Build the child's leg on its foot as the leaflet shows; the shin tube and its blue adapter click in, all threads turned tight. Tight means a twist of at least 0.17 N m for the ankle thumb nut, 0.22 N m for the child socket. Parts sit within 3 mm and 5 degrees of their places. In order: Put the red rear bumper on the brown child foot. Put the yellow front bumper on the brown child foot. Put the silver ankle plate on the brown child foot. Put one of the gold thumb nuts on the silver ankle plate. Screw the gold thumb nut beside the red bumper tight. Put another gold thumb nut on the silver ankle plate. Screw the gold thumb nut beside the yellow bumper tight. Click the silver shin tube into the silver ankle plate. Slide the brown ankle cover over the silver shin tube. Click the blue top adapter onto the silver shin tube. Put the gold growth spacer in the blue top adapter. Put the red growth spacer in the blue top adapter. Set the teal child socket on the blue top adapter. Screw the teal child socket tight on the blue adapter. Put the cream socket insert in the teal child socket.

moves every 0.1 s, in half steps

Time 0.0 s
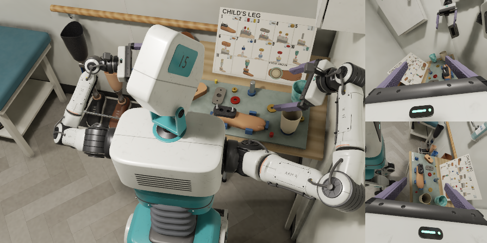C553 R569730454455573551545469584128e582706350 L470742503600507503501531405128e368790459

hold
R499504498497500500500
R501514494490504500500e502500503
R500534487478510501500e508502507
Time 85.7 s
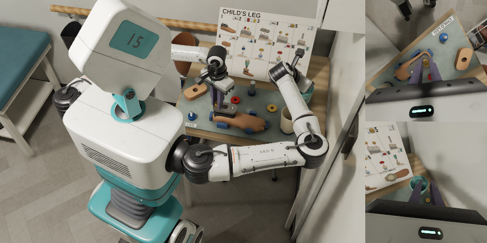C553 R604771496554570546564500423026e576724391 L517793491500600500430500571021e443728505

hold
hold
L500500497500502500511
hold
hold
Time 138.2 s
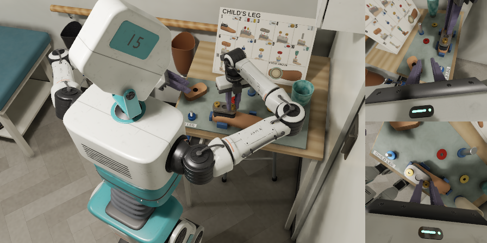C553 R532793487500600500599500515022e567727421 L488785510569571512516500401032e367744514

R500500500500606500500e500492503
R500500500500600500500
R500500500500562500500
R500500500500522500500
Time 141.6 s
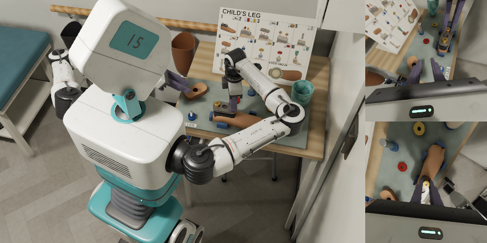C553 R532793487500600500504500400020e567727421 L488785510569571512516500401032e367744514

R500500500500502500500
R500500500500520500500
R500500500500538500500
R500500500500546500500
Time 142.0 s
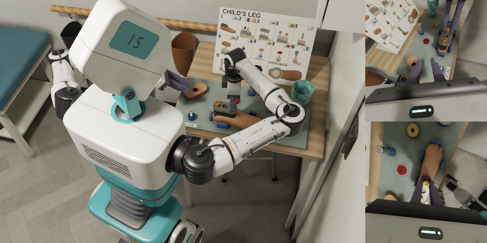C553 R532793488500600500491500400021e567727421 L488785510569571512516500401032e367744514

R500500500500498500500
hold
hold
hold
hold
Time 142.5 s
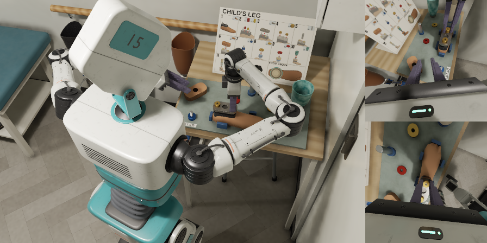C553 R532793487500600500491500400020e567727421 L488785510569571512516500401032e367744514

R500500500500510500500
R500500500500520500500
R500500500500526500500
R500500500500526500500
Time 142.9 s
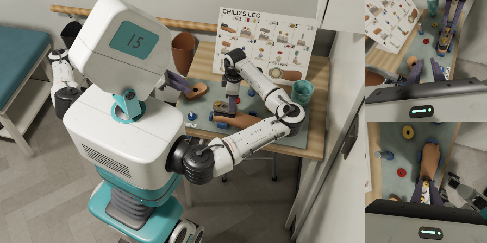C553 R532793488500600500478500402021e567727421 L488785510569571512516500401032e367744514

R500500500500518500500
hold
hold
R500500500500502500511
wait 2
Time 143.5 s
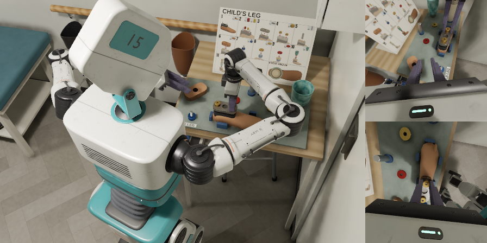C553 R532793488500600500474500404021e567727421 L488785510569571512516500401032e367744514

hold
R500500500500494500500
R500500500500458500500
R500500500500418500500
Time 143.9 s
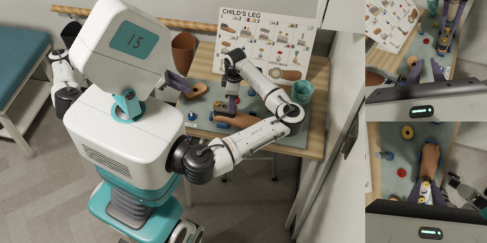C553 R532793488500600500479500402032e567727421 L488785510569571512516500401032e367744514

R500500500500400500500
R500500500500398500500
R500500500500398500500
R500500500500398500500
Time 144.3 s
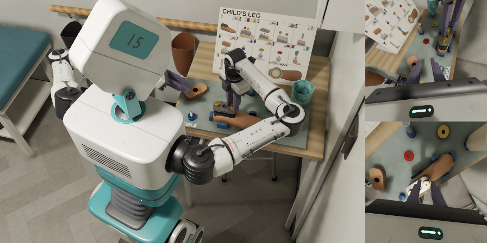C553 R532793488500600500559500419032e567727421 L488785510569571512516500401032e367744514

R500500500500398500500
R500500500500404500500e502490499
R500500500500430500500
R500498500500462500500
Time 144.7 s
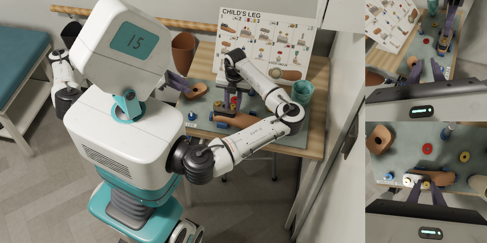C553 R532793487500600500597500474032e567726421 L488785510569571511516500401032e367744514

R500498500500484500500
R500500500500494500500
hold
hold
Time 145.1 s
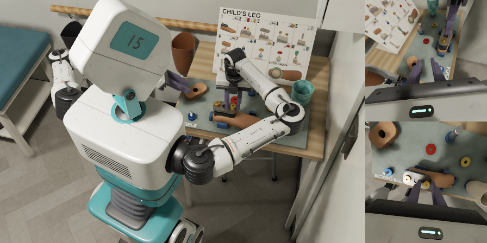C553 R532793487500600500598500482032e567726421 L488785510569571512516500401032e367744514

R502474506507500500500
R509450516513500498500
R524456535524500495500
R534476555532500493500
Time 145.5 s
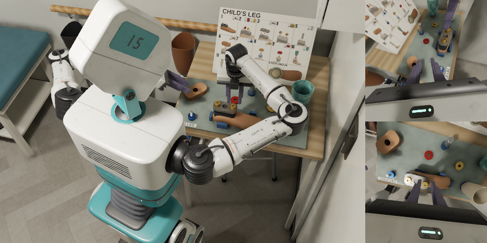C553 R535786492502599510598500482032e568723418 L488785510569571512516500401032e367744514

R540490563536500495500
R541498564536498495500
R542502566537500492500
R541506567537500492500
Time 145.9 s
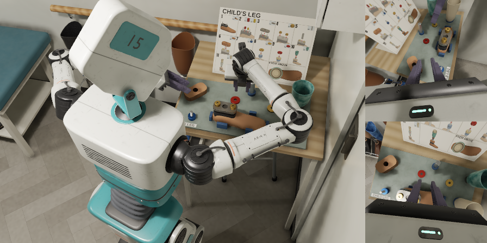C553 R543784506506593537598500483032e571726413 L488785510569571512516500401032e367744514

R540508563538500494500
R540512563540500493500
R540516563540500493500
R536520558537500492500
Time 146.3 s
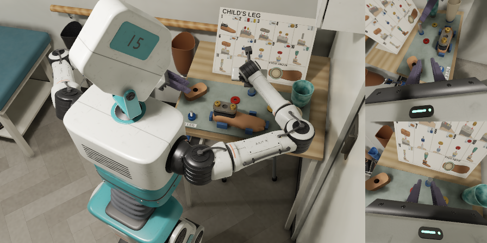C553 R552787520511578562599500483032e572733408 L488785510569571512516500401032e367744514

R529520546531500494500
R521522532525500496500e499526488
R512518519518500497500
R503516508512500499500
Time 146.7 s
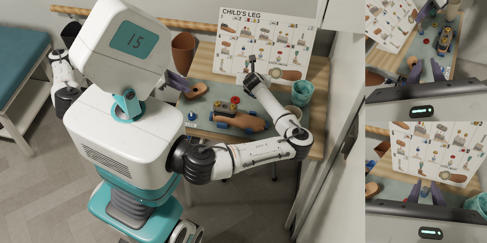C553 R557791528513565575599500483032e572739406 L488785510569571512516500401032e367744514

R501512502
R500508500
hold
hold
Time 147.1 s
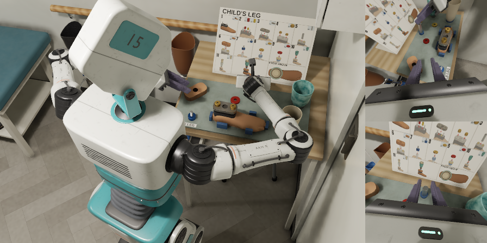C553 R557793528513563577599500483032e572741405 L488785510569571512516500401032e367744514

hold
R499520498
R500538497
R502540499
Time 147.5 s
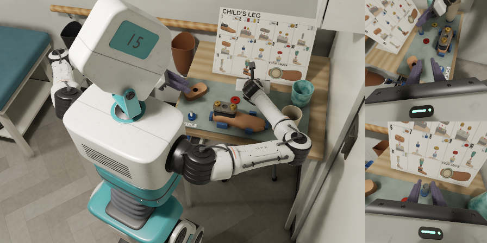C553 R557799527513563576599500483032e571743405 L488785510569571512516500401032e367744514

R500534500
R499524498
R500514500
R500506500
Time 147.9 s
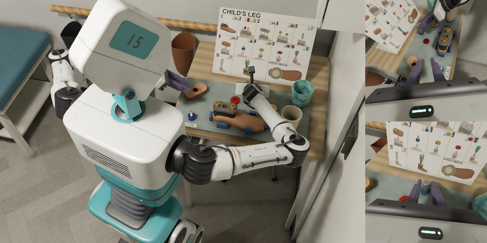C553 R557803528513563577599500483032e570746405 L488785510569571512516500401032e367744514

hold
hold
R502500499500500500477
hold
hold
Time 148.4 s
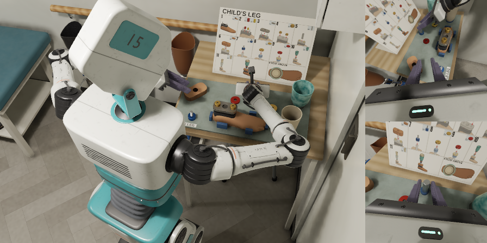C553 R557803527513563577599500483032e570746405 L488785510569571512516500401032e367744514

hold
hold
hold
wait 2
R499470498500498500500
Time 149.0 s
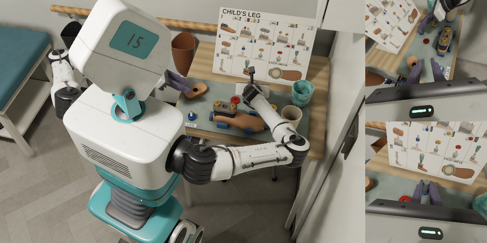C553 R557803527513563577599500483020e570746405 L488785510569571512516500401032e367744514

R492438493500496500500e512462493
R475422476500492500500
R459426456499488498500
R447434442500486500500
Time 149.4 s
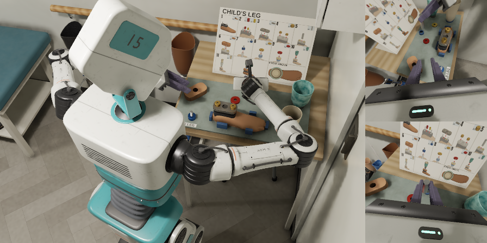C553 R551786520508563577599500490020e573738400 L488785510569571511516500401032e367744514

R439446436500486500500
R435456431500486500500
R433462428498486501500e508474454
R432472426498486501500
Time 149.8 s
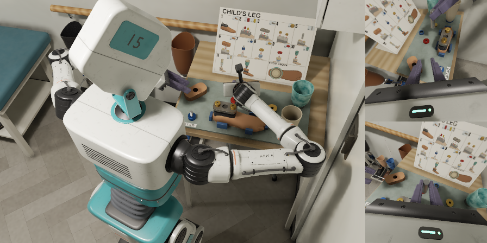C553 R536777505500563578600500500020e576734390 L488785510569571511516500401032e367744514

R431480429500486500500
R443492440500488500500
R458504454498492501500
R475514474500494503500
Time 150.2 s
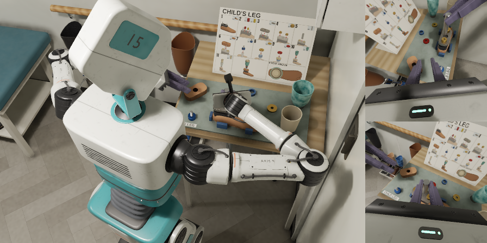C553 R525776493494563577600500508020e576733382 L488785510569571511516500401032e367744514

R489516488
R495514496500498500500
R497508500
hold
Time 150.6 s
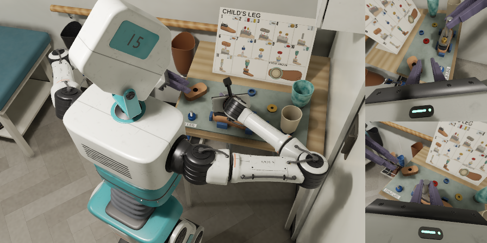C553 R524778492493563578600500509020e576734381 L488785510569571512516500401032e367744514

R500502500
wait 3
R500502500
R500506500
R500508500
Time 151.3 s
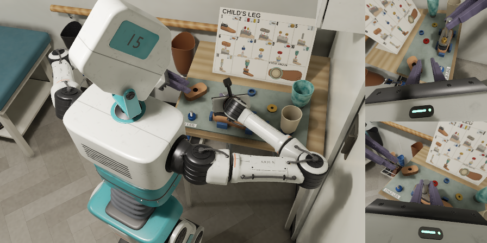C553 R524779492493563577600500509020e576734381 L488785510569571512516500401032e367744514

R500508500
R500508500
R500510500
R502512499
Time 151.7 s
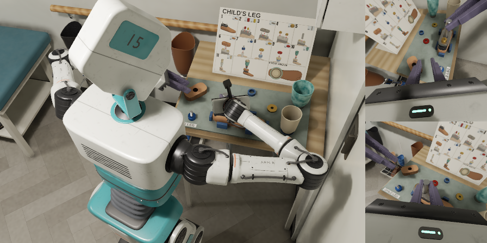C553 R524780492493562578600500509020e576735381 L488785510569571512516500401032e367744514

R500500500
hold
hold
hold
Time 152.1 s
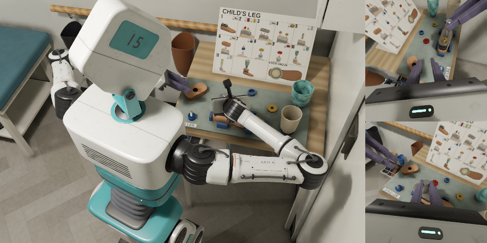C553 R524780492493563577600500509020e576735381 L488785510569571512516500401032e367744514

hold
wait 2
R500504500
R500508500
R500510500
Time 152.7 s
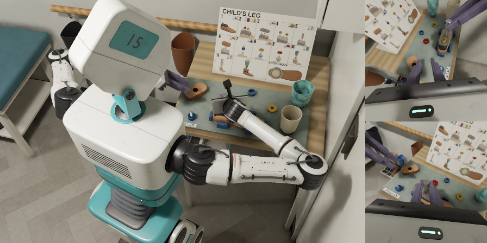C553 R524780492493562578600500509020e576735381 L488785510569571512516500401032e367744514

hold
hold
R500502500
R500502500
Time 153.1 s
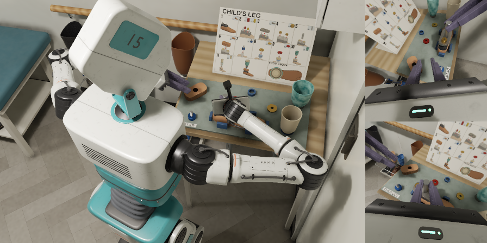C553 R525782492493563577600500509020e576736381 L488785510569571512516500401032e367744514

R500506500
R500508500
R500510500
hold
hold
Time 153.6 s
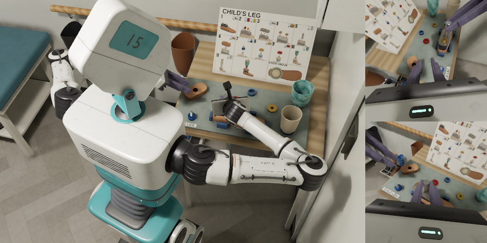C553 R525782492493562578600500509020e576736380 L488785510569571512516500401032e367744514

R502510499497500500500
hold
hold
hold
R500500500500500500500
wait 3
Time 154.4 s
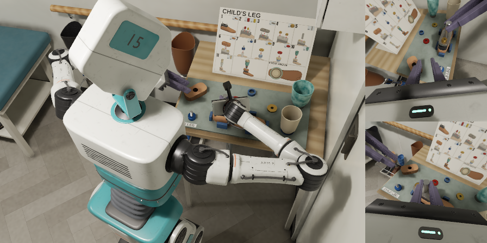C553 R525782492493562578600499509020e576736380 L488785510569571512516500401032e367744514

hold
R500502500
R500506500
R500512500
R501516502
R501520502
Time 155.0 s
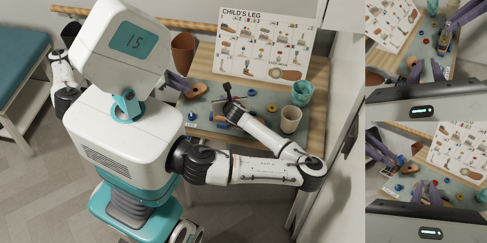C553 R524782492493561579600499510020e576736380 L488785510569571512516500401032e367744514

R501524502
R501528502
R501532502
R501536502
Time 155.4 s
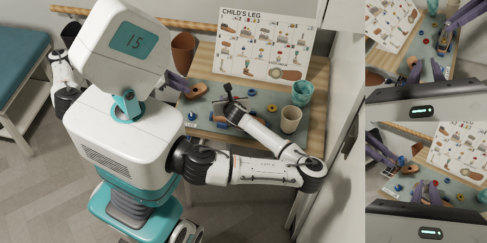C553 R525782492492560579599500510020e576737379 L488785510569571512516500401032e367744514

R500540500
R501502502498500501500
R501502502494502499500
hold
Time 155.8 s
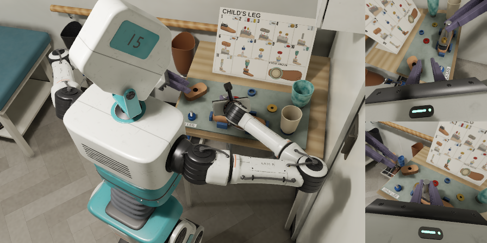C553 R525782492492561579600500510020e576737379 L488786510569571511516500401032e367744514

hold
hold
hold
R499504498493502498500
R499504498492502499512
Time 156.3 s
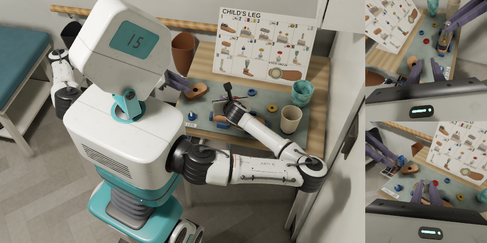C553 R525782492493561579600499509020e576737380 L488785510569571512516500401032e367744514

hold
hold
hold
hold
